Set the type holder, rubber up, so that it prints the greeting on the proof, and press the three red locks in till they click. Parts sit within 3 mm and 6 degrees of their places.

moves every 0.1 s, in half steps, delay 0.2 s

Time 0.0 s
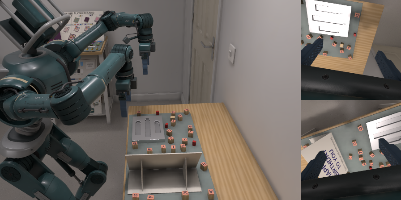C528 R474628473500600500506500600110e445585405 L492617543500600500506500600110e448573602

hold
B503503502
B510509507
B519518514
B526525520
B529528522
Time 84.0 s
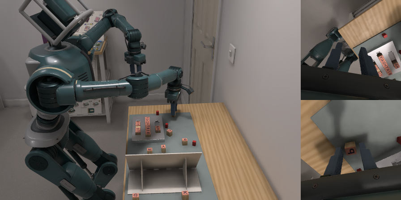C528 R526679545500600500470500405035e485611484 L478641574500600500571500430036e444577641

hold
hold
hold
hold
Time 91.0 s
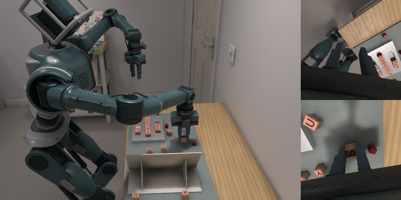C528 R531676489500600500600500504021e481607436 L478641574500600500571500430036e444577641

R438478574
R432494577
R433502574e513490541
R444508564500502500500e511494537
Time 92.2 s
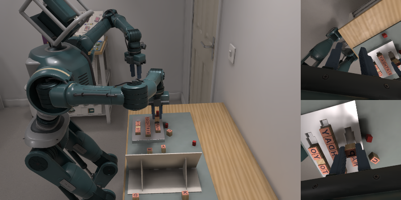C528 R504670520500600500600500503021e485602449 L478641574500600500571500430036e444578641

R501528497
R499532498
R500528500
R499522498
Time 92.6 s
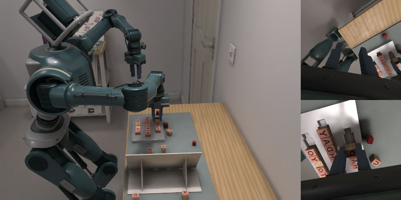C528 R504674520500600500600500503021e485605449 L478641574500600500571500430036e444578641

R500516496
R500510496
R501506497500500500510
hold
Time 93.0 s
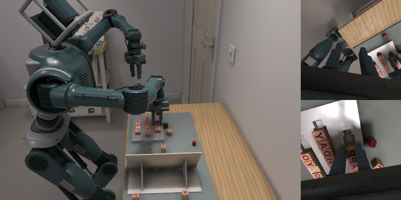C528 R504678519500600500600500503021e485606449 L478641574500600500571500430036e444578641

hold
hold
R500496500
R500480500
R499464498500502500500
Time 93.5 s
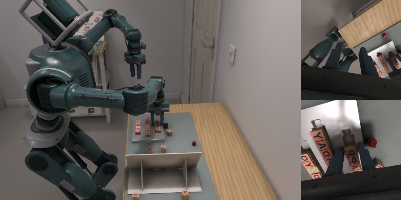C528 R504678519500600500600500503031e485607449 L478641574500600500571500430036e444578641

R495460491500512500500
R491462480500526500504
R483460452500550500500
R478460425501574502500
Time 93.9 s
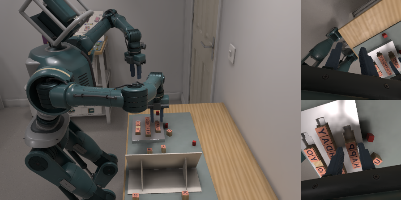C528 R504671518501600500600499496031e484602446 L478641574500600500571500430036e444578641

R487468403500590500500e460474413
R498480390498598501500e451480408
R516500390499600503500e450496420
R534518393499598503500
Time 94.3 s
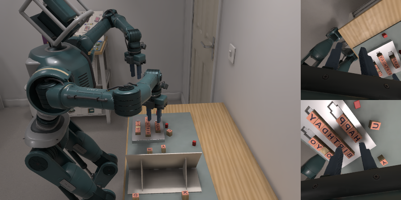C528 R500663500501600500581499442035e475597427 L478641574500600500571500430036e444578641

R541532412498586501500
R540534435497572499500
R528528463500546500500
R515518481500526500500
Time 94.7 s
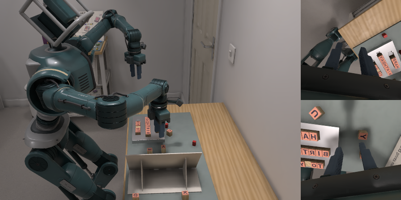C528 R507668479500600500525500403035e468600417 L478641574500600500571500430036e444578641

hold
R502502499
hold
hold
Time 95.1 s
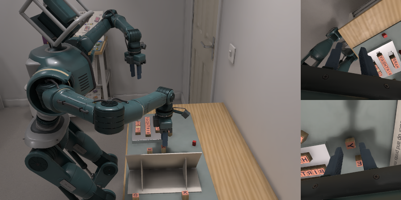C528 R510671475500600500508500400035e468602416 L478641574500600500571500430036e444578641

R499514503500502500500
R497526504
R496534502
R497534499
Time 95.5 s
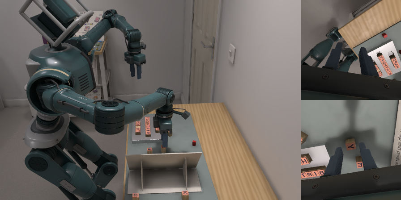C528 R510674476500600500507500400035e468603416 L478641574500600500571500430036e444578641

R500528500
R500518500500500500465
hold
R500502500
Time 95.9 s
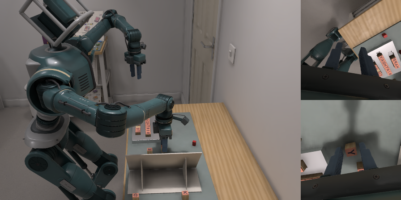C528 R510680476500600500507500400033e469606417 L478641574500600500571500430036e444578641

hold
hold
hold
R499496503500498500500
R498480513500488500500
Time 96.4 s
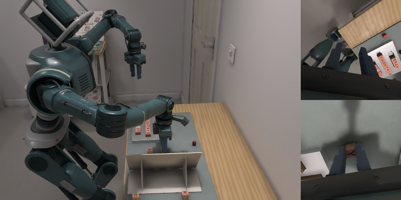C528 R510680476500600500507500400021e469606417 L478641574500600500571500430036e444578641

R497462529500474500500
R494450557500450500500e524474532
R490450583500426500500e535474549
R489462599500410500500e541482564
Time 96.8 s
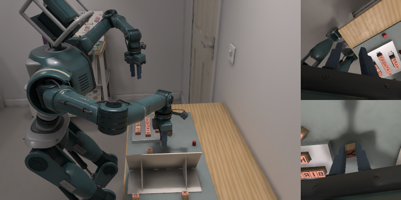C528 R509674480500600500522500402021e470604418 L478641574500600500571500430036e444578641

R488482609500402500500e543492577
R486494614502398499500e543500588
R487500611503402501500
R487508598501412502500
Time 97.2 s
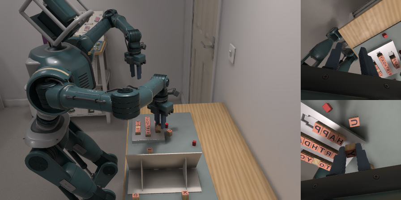C528 R506667506500600499585499447021e481600437 L478641574500600500571500430036e444578641

R491512580502428499500
R494508548502454499500
R495504525502476499500
R498502510500490500500
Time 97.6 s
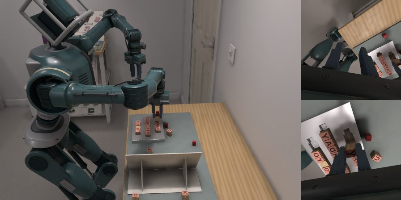C528 R504669522500600500600500495021e485602450 L478641574500600500571500430036e444578641

R499502503500496500500
R500500500
hold
hold
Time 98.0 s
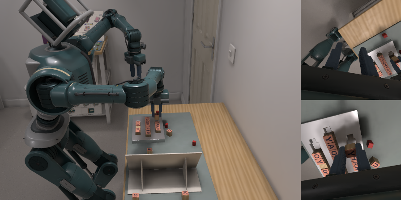C528 R504670524500600500600500503021e485602453 L478641574500600500571500430036e444578641

hold
R500514500
R502528499
R500532500
R499528498
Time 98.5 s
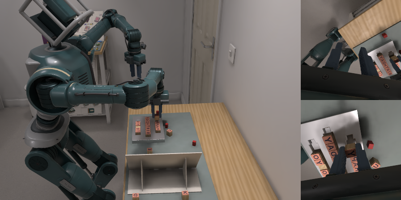C528 R504673524500600500600500503021e486604453 L478641574500600500571500430036e444578641

R499522498
R501518497
R499512498
R501506497500500500510
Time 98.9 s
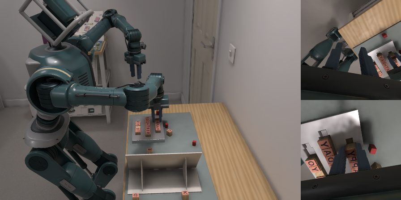C528 R504678524500600500600500503021e486607453 L478641574500600500571500430036e444578641

hold
R499502498
hold
R500496500
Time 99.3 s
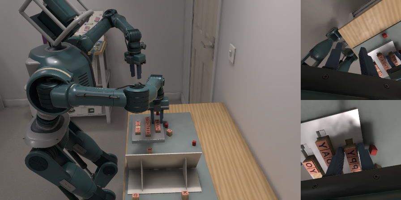C528 R504678524500600500600500503031e486607453 L478641574500600500571500430036e444578641

R500480500
R500466500 L501500497
R500470500 L507504487
R502480499500500500505 L516508471
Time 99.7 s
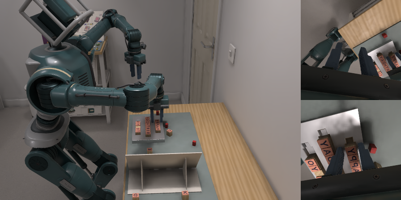C528 R504675524500600500600500503031e485605453 L478641574500600500571500430036e444577641

R507486487500504500500 L532516442
R514488472500508500500 L545522419
R529484444500514500500 L554530401
R542476421500518500500 L558536392
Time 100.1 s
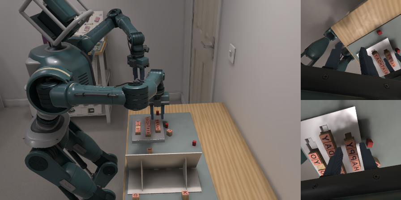C528 R506671521500600500600500500036e485603450 L484644563500600500571500430036e455576630

R549474406500522500500 L557538390e570508390
R552476397498524501500 L560542391
R555478391498526501500e472486440 L560546391
R556484393500526500500e471488445 L557550395
